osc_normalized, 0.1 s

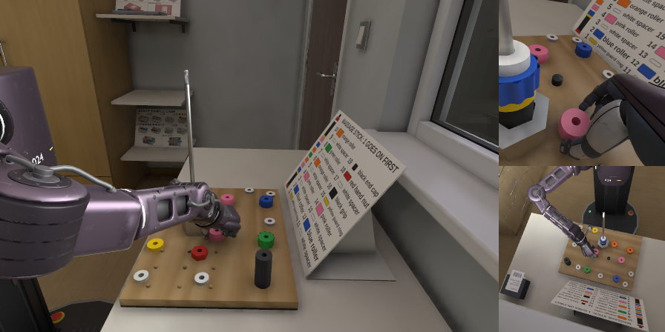R 486 -78 41, -17 35 -92, 91 42 0, 29, tips 13 10 105, 13 67 105, 5 37 62, -8 34 55, -17 33 50. Base. Camera 450 -653 472, 17 90 -41, 98 -17 2

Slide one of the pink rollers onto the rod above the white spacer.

[-0.001, 0.003, -0.004, 0.000, 0.000, 0.000, 0.41, 0.000, 0.011, 0.000, 0.000, -0.008, 0.000, 0.000, 0.000, 0.000, 0.000, 0.000, 0.000, 0.000, 0.000, 0.000, 0.000, 0.000, 0.000]
